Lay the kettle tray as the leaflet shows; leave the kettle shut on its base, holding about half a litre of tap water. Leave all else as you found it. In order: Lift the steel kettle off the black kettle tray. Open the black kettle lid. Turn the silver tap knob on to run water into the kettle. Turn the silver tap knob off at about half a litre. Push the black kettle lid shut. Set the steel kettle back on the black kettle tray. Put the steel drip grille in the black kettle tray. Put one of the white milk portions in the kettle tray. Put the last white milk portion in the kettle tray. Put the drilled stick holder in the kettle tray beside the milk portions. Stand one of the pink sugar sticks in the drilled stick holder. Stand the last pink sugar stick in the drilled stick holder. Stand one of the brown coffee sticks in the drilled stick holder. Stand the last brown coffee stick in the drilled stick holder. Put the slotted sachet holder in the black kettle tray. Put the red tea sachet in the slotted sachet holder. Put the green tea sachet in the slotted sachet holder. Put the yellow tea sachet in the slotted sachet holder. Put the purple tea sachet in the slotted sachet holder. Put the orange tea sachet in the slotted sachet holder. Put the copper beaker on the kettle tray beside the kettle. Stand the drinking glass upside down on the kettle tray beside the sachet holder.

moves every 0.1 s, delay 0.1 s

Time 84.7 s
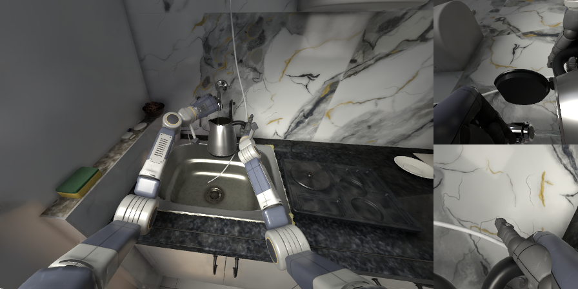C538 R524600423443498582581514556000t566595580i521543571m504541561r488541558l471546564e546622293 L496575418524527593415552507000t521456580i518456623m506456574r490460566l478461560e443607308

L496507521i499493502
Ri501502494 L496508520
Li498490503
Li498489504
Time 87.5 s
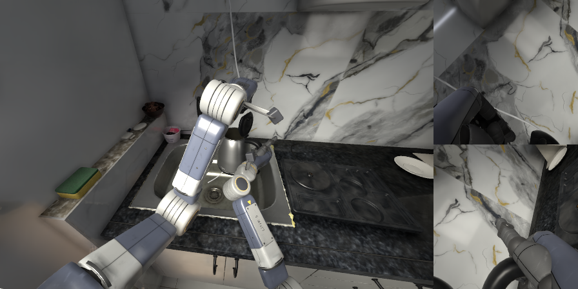C538 R539596378494491599599510507000t566595580i521542571m504540561r488541557l471546564e542638265 L523555371511578561463561430000t521456580i517452625m506456574r490460566l478461560e475599305

R498496499501500504500 L525515485490493493500
Ri501503493r500501497 L515522490494495495500
R499496499501500504500 L504526496
L499517498
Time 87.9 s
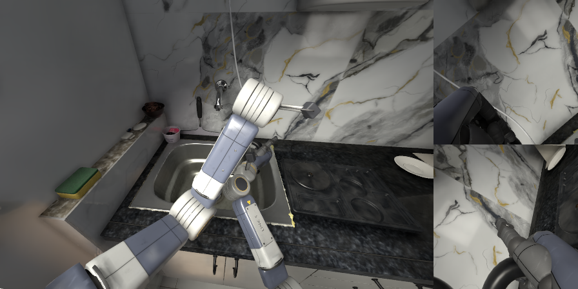C538 R539596378494490599599511507000t566595580i521541571m504540560r488540557l471546564e541638266 L534561366514585550477552418000t521456580i517452625m506456574r490460566l478461560e483597301

hold
Rl500500499
hold
hold
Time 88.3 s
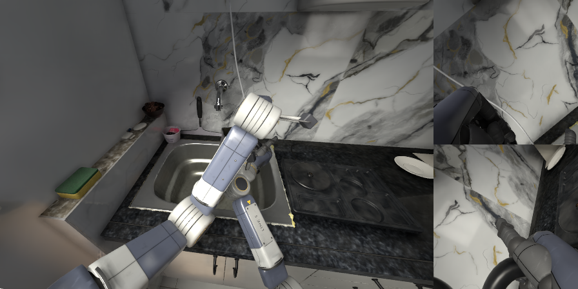C538 R539596379495489599599512507000t566595580i521541571m504540560r488540557l471546564e542638266 L534566365514585550477552418000t521456580i517452625m506456574r490460566l478461560e482601300

hold
R499497498 L499499499
R499496497
hold
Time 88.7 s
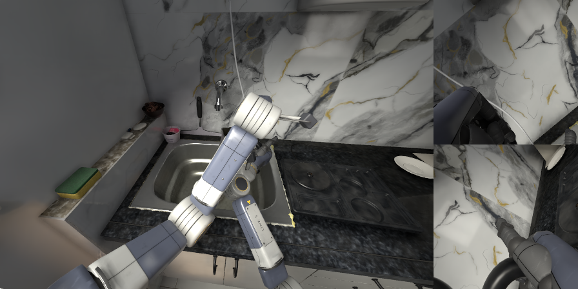C538 R539596378495489599599512507000t566595580i521541571m504540560r488540557l471546564e542638266 L534566366514585550477552418000t521456580i517452625m506456574r490460566l478461560e482601300

hold
hold
R499497499 B500497500
B499489498
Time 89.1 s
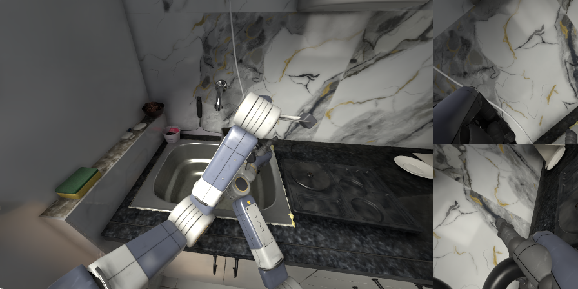C538 R539595378495489599599512507000t566595580i521541571m504540560r488540557l471546564e542638265 L534566366514585550477552418000t521456580i517452625m506456574r490460566l478461560e482601300

L500499498 B498478496
B498467494
Rm501503495 B497457493
B496449491
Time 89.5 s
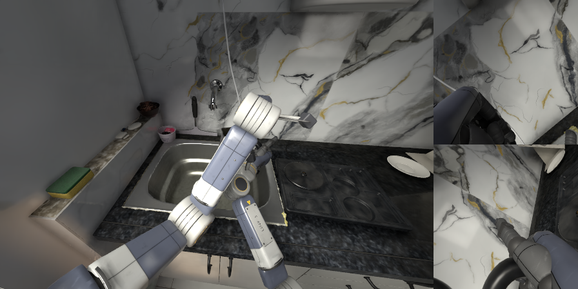C538 R539595378495489599599511507000t566595580i521541571m504540560r488540557l471546564e543638266 L535566366515585550477552418000t521456580i517452625m506456574r490460566l478461560e484601300

B496444490
B496440489
B496438489
B495439489
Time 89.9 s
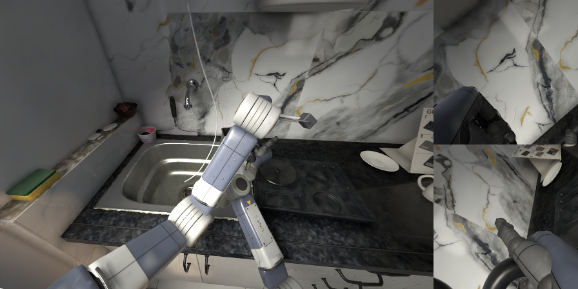C538 R539595378495489599599512507000t566595580i521541570m504540560r488540557l471546564e542638266 L534566366514585550477552418000t521456580i517452625m506456574r490460566l478461560e482601300

B495442490
B496446491
L497498498 B497453492
B498462493
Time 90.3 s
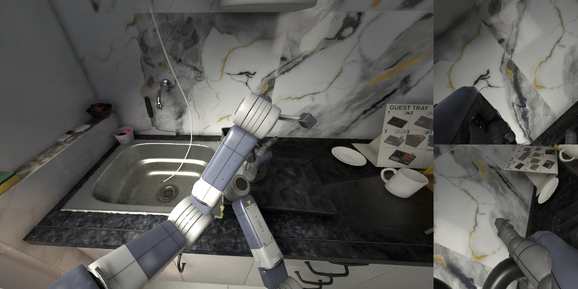C538 R538596378495489599599512507000t566595580i521541570m504540560r488540557l471546564e541638266 L534566366514585550477552418000t521456580i517452625m506456574r490460566l478461560e481601300

B498472495
B499483497
B499493499
hold
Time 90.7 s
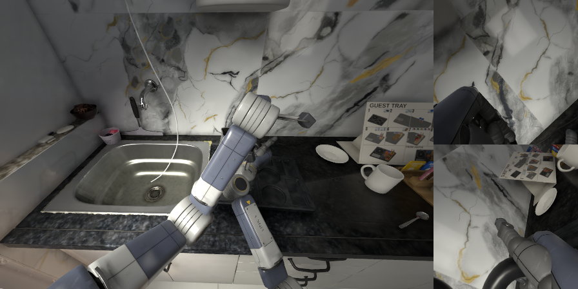C538 R538596378494489599599512507000t566595580i521541570m504540560r488540557l471546564e540638266 L533566366514585550477552418000t521456580i517452625m506456574r490460566l478461560e480601300

hold
hold
hold
hold
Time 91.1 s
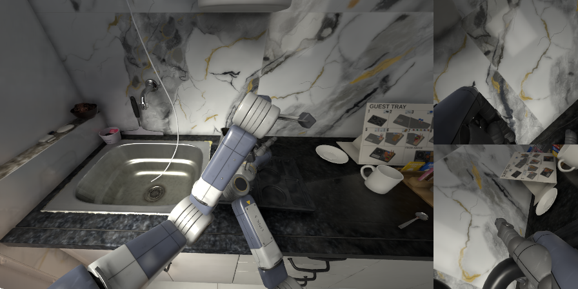C538 R539595378494489599599511507000t566595580i521541570m504540560r488540557l471546564e542638266 L534566366514585550477552418000t521456580i517452625m506456574r490460566l478461560e483601300

hold
hold
R499498498
R500503498500501504500
